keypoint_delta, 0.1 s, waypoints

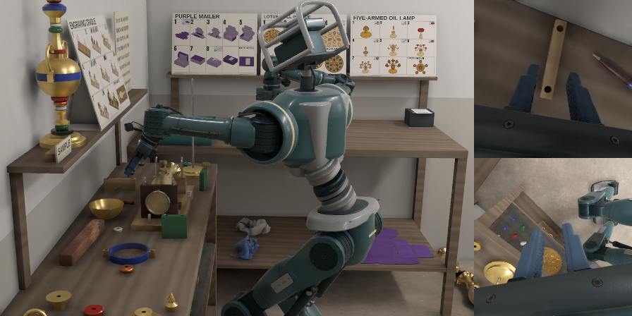R 134 469 2357, 2 100 -1, 85 -2 -52, 23. L -368 598 2100, -56 83 -7, -10 1 99, 34. Base. Camera 1420, 0 25 97, 100 -1 0

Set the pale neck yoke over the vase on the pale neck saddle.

R499500501501501499501501500 L461514494522512504522512504 B500500500
